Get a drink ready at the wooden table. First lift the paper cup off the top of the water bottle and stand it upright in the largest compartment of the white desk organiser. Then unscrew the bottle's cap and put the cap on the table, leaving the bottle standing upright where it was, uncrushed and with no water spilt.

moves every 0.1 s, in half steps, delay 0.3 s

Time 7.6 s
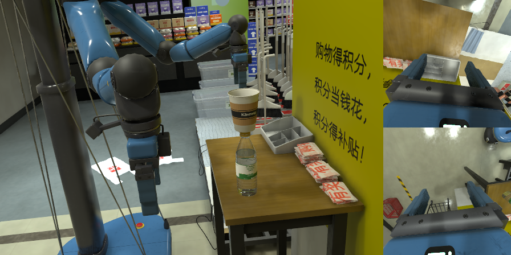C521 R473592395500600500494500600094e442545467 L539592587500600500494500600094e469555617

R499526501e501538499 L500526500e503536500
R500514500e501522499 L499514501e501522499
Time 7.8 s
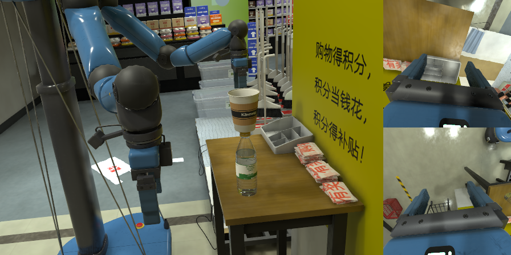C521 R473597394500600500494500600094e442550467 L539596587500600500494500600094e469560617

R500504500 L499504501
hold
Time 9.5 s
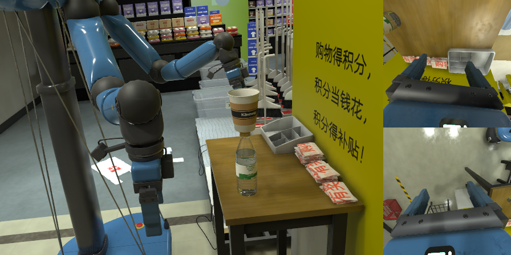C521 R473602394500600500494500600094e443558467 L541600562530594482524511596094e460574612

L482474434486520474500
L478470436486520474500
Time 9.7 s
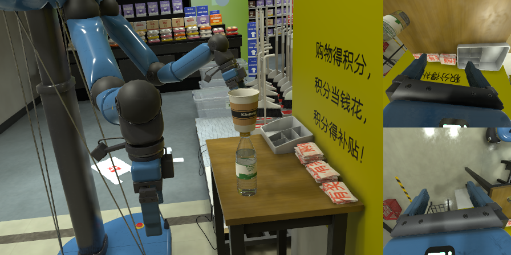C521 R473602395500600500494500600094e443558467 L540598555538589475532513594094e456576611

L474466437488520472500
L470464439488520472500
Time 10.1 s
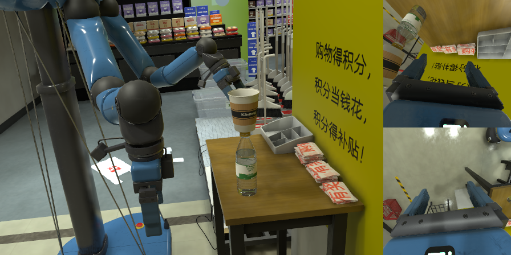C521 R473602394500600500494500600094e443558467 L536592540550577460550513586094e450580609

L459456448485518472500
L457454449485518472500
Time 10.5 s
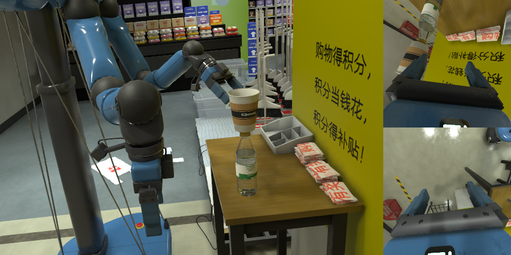C521 R473602394500600500494500600094e443558467 L529584527558561445564509577094e443583609

L467464456487514479500
L486482459491510486500
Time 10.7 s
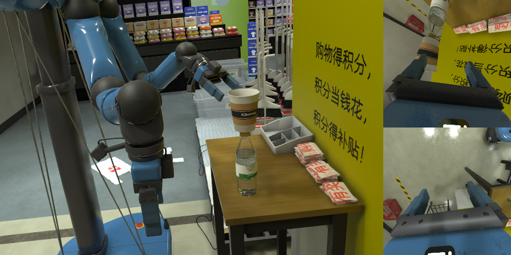C521 R473602394500600500494500600094e443558467 L524579521560551438570506572094e440585609

L500494470496504493500
L505502483
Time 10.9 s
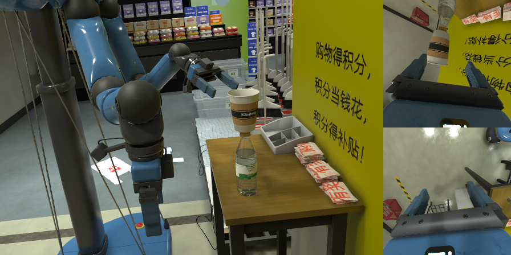C521 R473602394500600500494500600094e443558467 L519573516560541432574503567094e437586610

hold
L501500501
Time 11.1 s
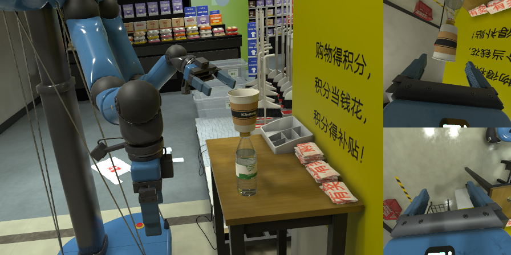C521 R473602395500600500494500600094e443558467 L517571511560535428577501564094e436586609

L500500503499500499500
hold
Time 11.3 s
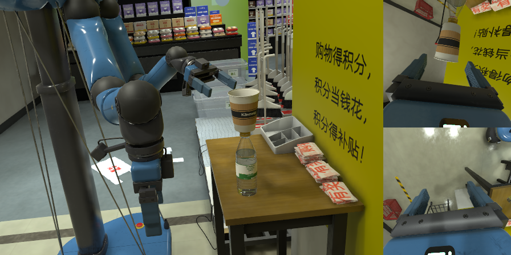C521 R473602394500600500494500600094e443558467 L518571509560535428577500564094e437585608

L500500500
hold
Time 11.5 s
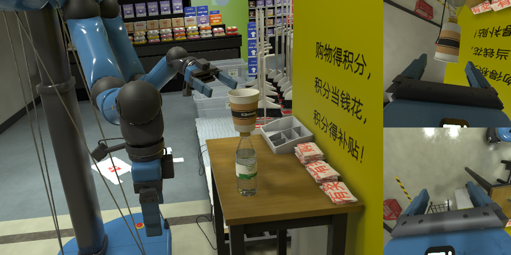C521 R473602394500600500494500600094e443558467 L518572509560535428577500564094e437585607

L501500499
L510504490
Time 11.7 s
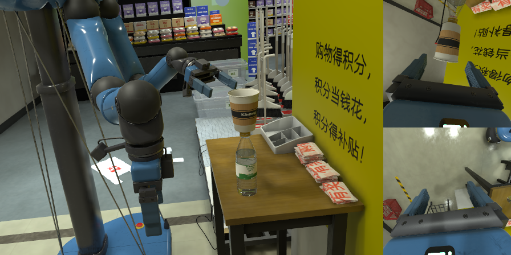C521 R473602395500600500494500600094e443558467 L518572509560534427577500564094e437585608

L519508477
L531514464
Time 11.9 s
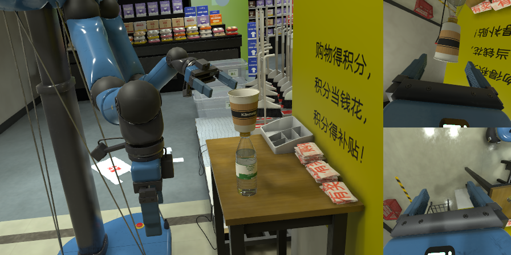C521 R473602394500600500494500600094e443558467 L518572509560534427577500564094e437585608

L538520456
L538520456
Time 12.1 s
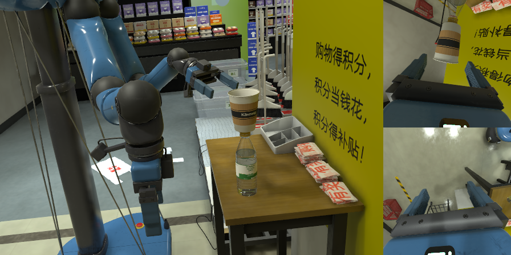C521 R473602395500600500494500600094e443558467 L519572507560534427577500564094e437585607

L533518459
L527516465
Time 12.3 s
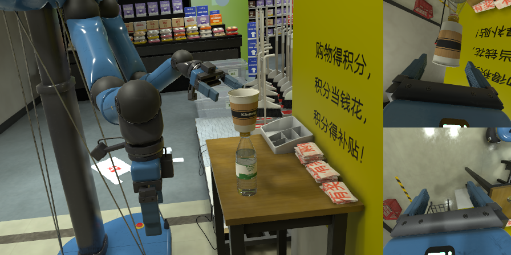C521 R473602395500600500494500600094e443558467 L523574503560534427577500564094e440582604

L522514471
L516508480
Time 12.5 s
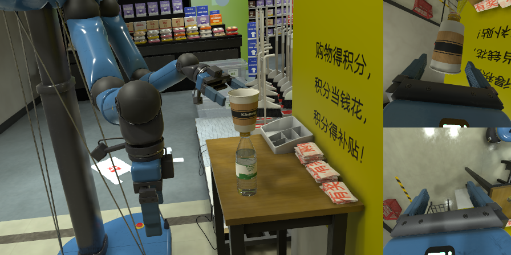C521 R473602394500600500494500600094e443558467 L527576498560534427577500564094e443579601

L511504488
hold
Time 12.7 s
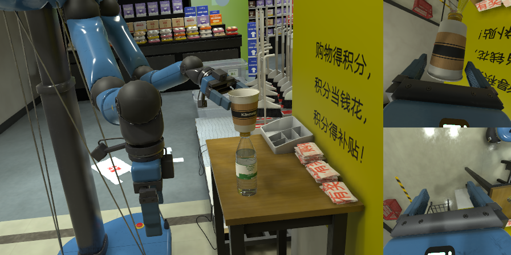C521 R473602394500600500494500600094e443558467 L530578494560534427577500564094e445576598

L500500500
hold
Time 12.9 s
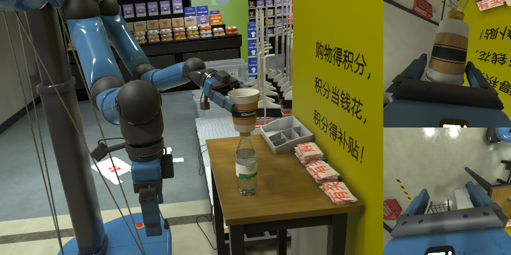C521 R473602394500600500494500600094e443558467 L532579492560534427577500564094e447573596

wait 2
R504504504500498497497 L501502496500500500497
R509510508 L505504491
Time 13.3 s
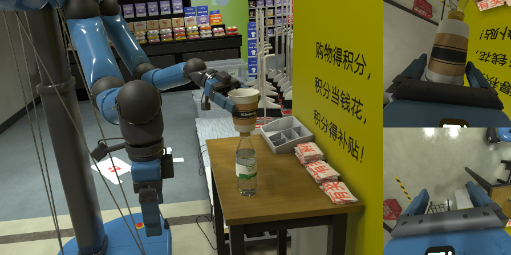C521 R473602395500600500494500600094e443558467 L532579492560534427577500564094e447573595

R517516514500496494500
R525524518500496489497 L501500499500500500496
R531530526501494484500
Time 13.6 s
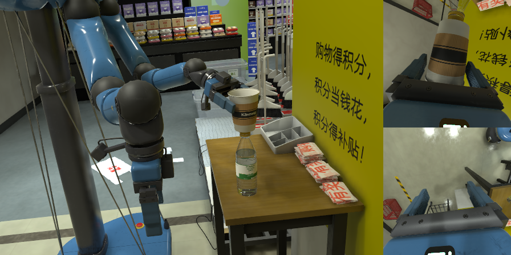C521 R474603395501600500493500600094e442558467 L532580492560534427577500564094e447572595

R535534533501492484497 L499498501500500500497
R538536536501492484500
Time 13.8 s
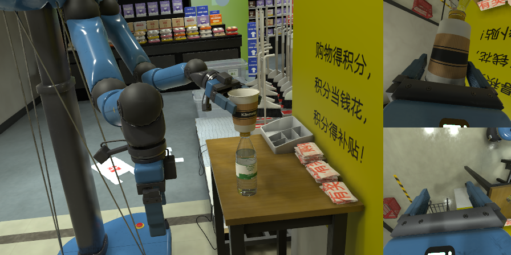C521 R475604396503600500492500600091e443560468 L533580491560534427577500564091e448572594

R538534538501492482497 L499500501500500500497
R538532541501492482500
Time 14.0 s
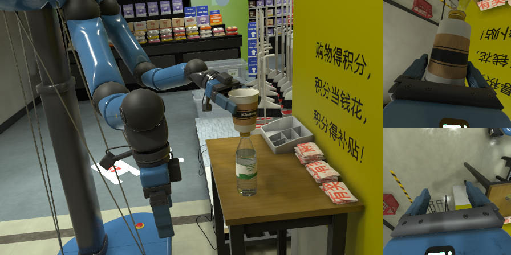C521 R479608399508600500490500600088e442563471 L533580491560534427577500564090e448571594

R537532543502494480500 L500500500
R537530543502494480500
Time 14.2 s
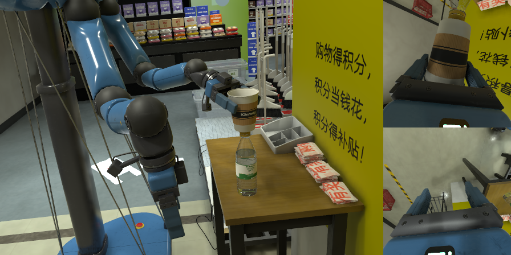C521 R483612403514599501487501599085e442566474 L533580491560534427577500564087e448572594

R535528547502494480500 L501500501500500500497
R534526548502494480500 L501500501500500500496
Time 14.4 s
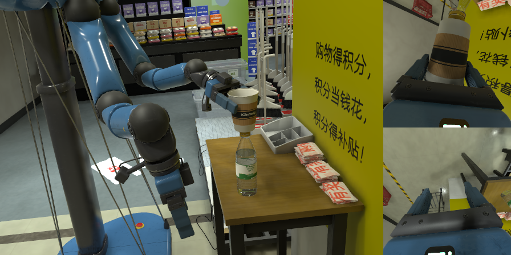C521 R487615407521598502484501599082e441570477 L533580491560534427577500564085e448572595

R536524550502494480500 L500498500
R534520551502494480500 L500482503
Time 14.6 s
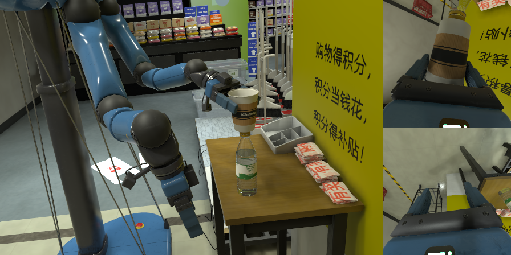C521 R491619412528596503482502598082e440574481 L533580491560534427577500564085e448572594

R531518554502494480500 L503464508
R530514556504494479500 L515464533500492500497
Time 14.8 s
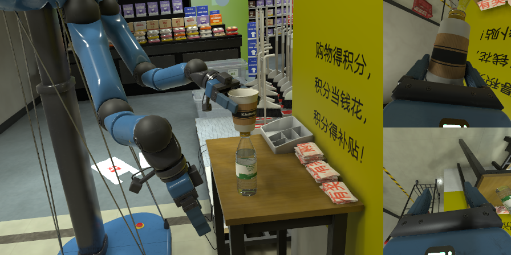C521 R495622417535594505480503598082e439578485 L533580491560534427577500564082e448572594

R529512557504494479500 L527472561500486500496
R526510557504496479500 L540486586500480500500
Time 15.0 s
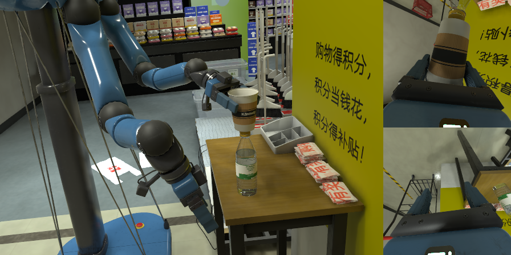C521 R499624423542591506478503597082e438581489 L533578491560534427577500564081e448571594

R525506559505496480500 L547498599500476500500
R523504560505496480500 L549512603500476500500
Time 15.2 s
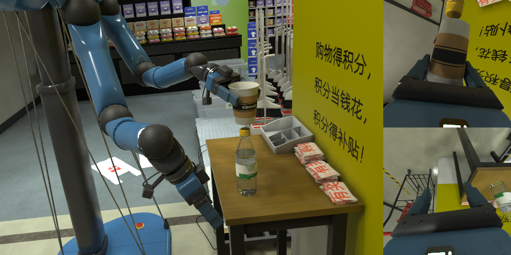C521 R502626429549587508476504597082e436585494 L535574494562534429576500565080e448572595

R522502559505496480500 L547522602500476500500
R517500560505498480500 L546532600500476500500
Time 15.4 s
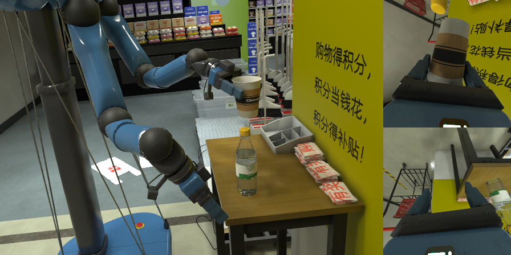C521 R505627435555583510475505597082e434588499 L539572503566534433571500571078e448575599

R516496562506498479500 L546538598500478500500
R513492562506498479500 L544544596500478500500
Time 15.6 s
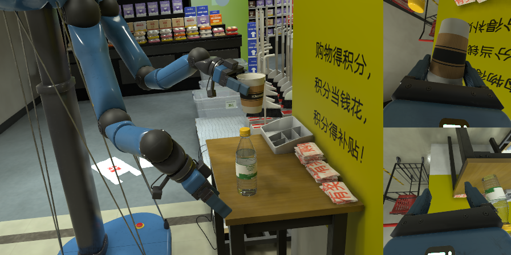C521 R508628442561578513474505596082e432590503 L544574514572534440564500577078e448578604

R512490560506498479500 L543546595500478500500
R512488560506498479500 L541546593501478499500
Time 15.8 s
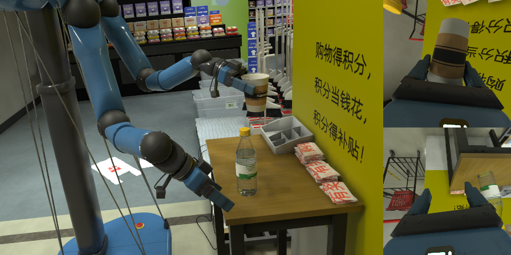C521 R510628448566573514473505596082e430592508 L549577526577534446557500582078e447581608

R509486561508498480500 L541546596501478499500
R505482559508498480500 L541546596500478500500
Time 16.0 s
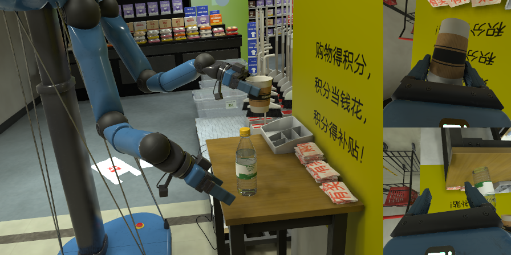C521 R512627455572567517473505596082e428595513 L554582536581534453550500587078e446583612

R502480559508500480500 L541546596500478500500
R501478561508500480500 L540548595500476500500
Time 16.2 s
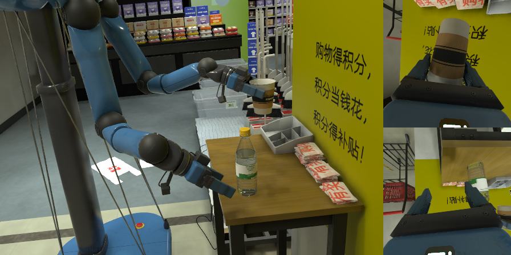C521 R513626462577561519473505596082e425596518 L559587547585534460543500590078e446585616

R499476559508500480500 L540546595500476500500
R496474554509500481500 L540546595500478500500
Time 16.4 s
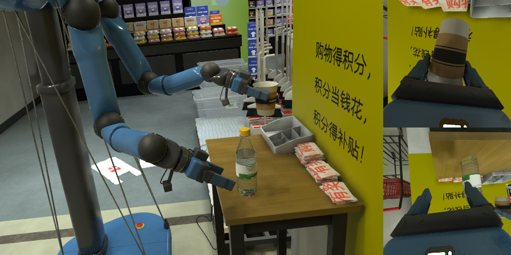C521 R514624468581555521473504596082e422597523 L563592557588534467535500594078e445586620

R494476547508500483500 L541546596500478500500
R496480537507500487500 L540546595500478500500
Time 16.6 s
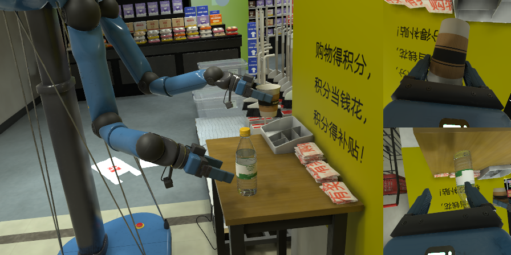C521 R514622475585548522473503596082e419598528 L568598568591534475527500596078e446587622

R495484528507500490500 L538542591500480500500
R498488520504500493500 L532534574500484500500
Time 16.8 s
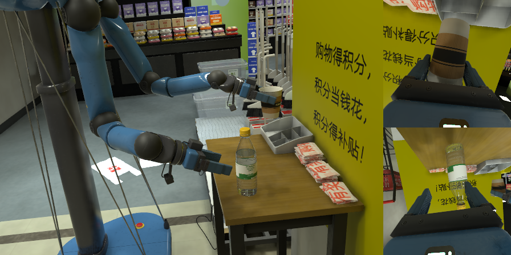C521 R513619481588541523474502596082e416599533 L572603578592534482519500598078e447587625

R499492513503500494500 L523526554500486500500
R497494509 L512516534500490500500
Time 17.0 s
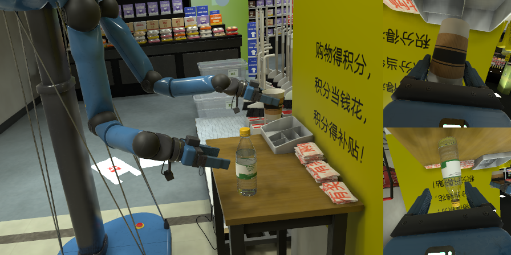C521 R513617485590536524474501597082e413599536 L577608589593534490511500599078e448587627

R497496506501500499500 L506508520
hold
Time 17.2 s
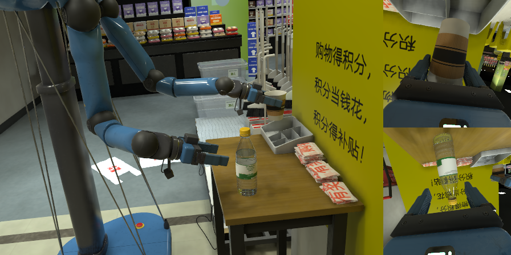C521 R512615488591533524474500597082e412599538 L581612598594534496504500600078e451586628

hold
hold
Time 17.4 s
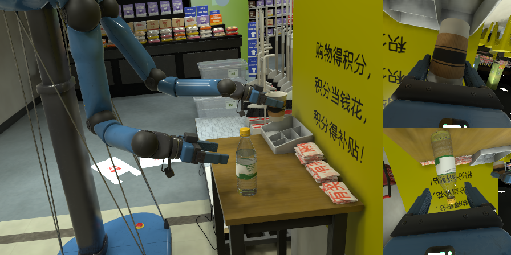C521 R512615489592531525474500597082e412599539 L582614602594534499500501600078e452585629

hold
hold
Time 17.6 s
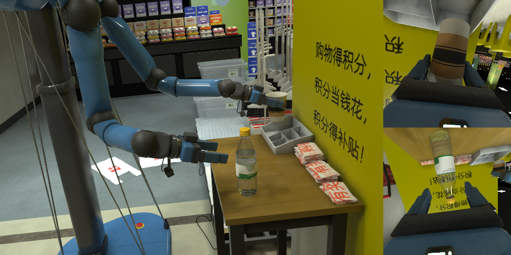C521 R512614489592531525474500597082e411599539 L583615603594534500500500600078e452585629

R510506504 L500508500
R526514508 L501520501
R543526510 L503536500
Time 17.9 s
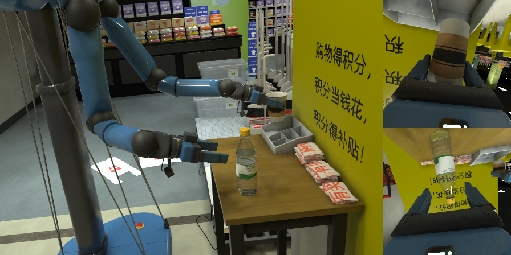C521 R512614489592531525474500597082e411599539 L582615603594534500500500600078e452585629

R556534514 L503544500
R557534515 L500550500
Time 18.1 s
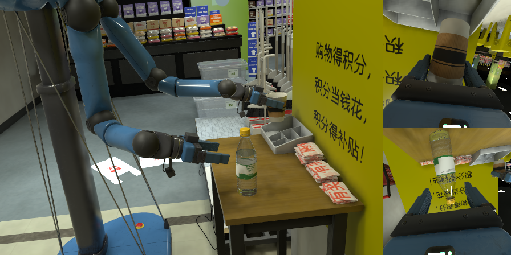C521 R514615490592531525474500597082e411599539 L583616603594534500500500600078e452585629

R553532514 L500546500
R549530513 L500538500
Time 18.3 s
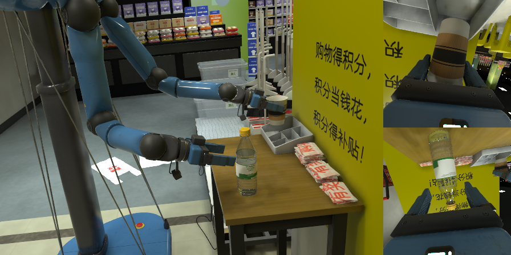C521 R519619491592531525474500597082e413599537 L583620603594534500500500600078e453584628

R546528513 L497528500
R540524510 L499520499
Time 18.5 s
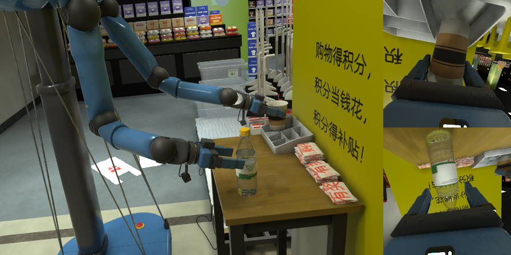C521 R526622493592531525474500597082e415599535 L583626603594534500500500600078e455583628

R531518507 L500516500
R520512505 L500512500
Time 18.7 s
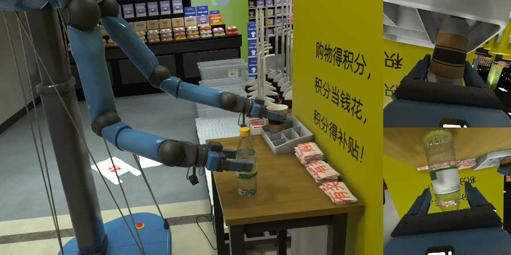C521 R531626494592531525474500597082e417599533 L583630603594534500500500600078e457582627

R511506502 L499510501
R504502501
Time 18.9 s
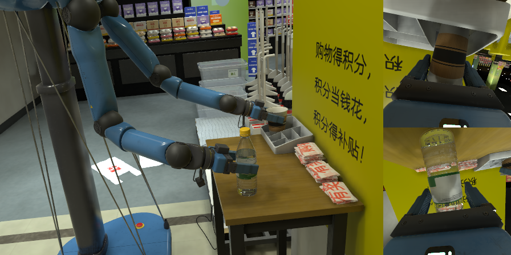C521 R535628495592531525474500597082e420598531 L583632603594534500500500600078e458581627

hold
hold
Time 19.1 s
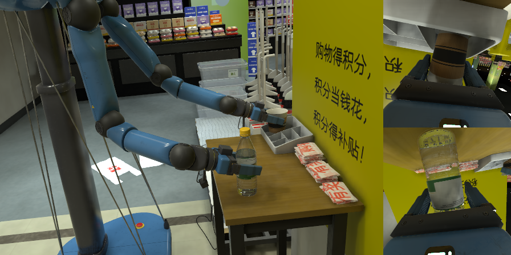C521 R537630496592531525474500597082e421598530 L583633603594534500500500600078e458580627

L500502500501500501500
hold
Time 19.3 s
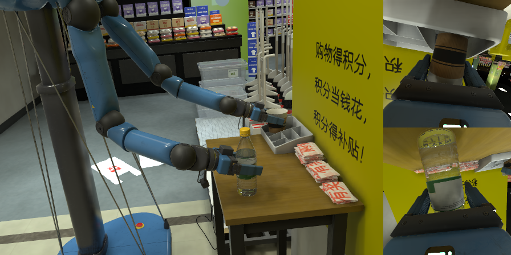C521 R538630496592531525474500597082e422598530 L583633603594534500500501600078e459580627

hold
R504500501500500500496 L500500500500500500516
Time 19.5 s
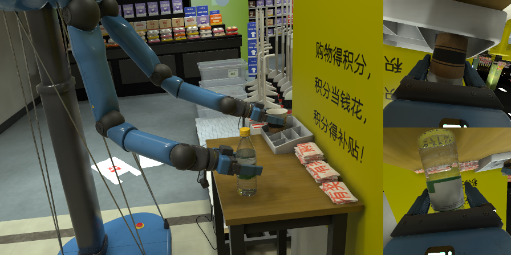C521 R538630496592531525474500597082e422598530 L583633603594534500500500600078e459580627

R509502503
hold
